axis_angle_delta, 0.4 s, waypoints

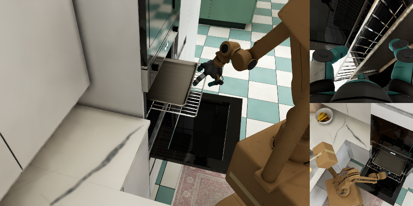R 552 62 58, 32 32 -90, 64 63 45, 103, tips 0 -43 120, 62 36 120, -62 36 120. Camera -274 791 874, 65 -35 -68, -47 -88 0

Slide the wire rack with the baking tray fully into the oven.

position: -4.1 -3.5 -2.0; rotation: 0.93 -0.37 -0.03 0.4; gripper: 9.0; thumb: 0.0 0.8 0.0; index: -0.6 -0.3 0.0; middle: 0.6 -0.3 0.0
